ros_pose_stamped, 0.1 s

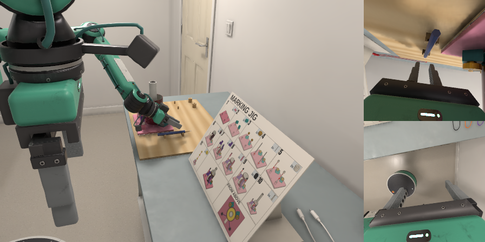R 425 -550 384, 0 0 -100, 0 -100 0, 110. L 747 144 67, 82 -1 -57, 1 100 0, 25. Base. Camera 476 -822 579, 26 86 -44, 96 -28 2
right_pose: {position: {x: 0.4246, y: -0.5496, z: 0.3838}, orientation: {x: -1.000, y: 0.000, z: 0.001, w: 0.001}}
right_gripper: {position: 0.1100}
left_pose: {position: {x: 0.7466, y: 0.1438, z: 0.0670}, orientation: {x: 0.003, y: 0.887, z: -0.002, w: 0.462}}
left_gripper: {position: 0.0255}
base: {forward: 0.0000, left: 0.0000, turn_left: 0.000}

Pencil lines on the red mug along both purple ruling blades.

right_pose: {position: {x: 0.4245, y: -0.5493, z: 0.3840}, orientation: {x: -1.000, y: 0.000, z: 0.001, w: 0.001}}
left_pose: {position: {x: 0.7464, y: 0.1448, z: 0.0651}, orientation: {x: 0.002, y: 0.887, z: -0.003, w: 0.462}}
base: {forward: 0.0001, left: 0.0000, turn_left: 0.000}
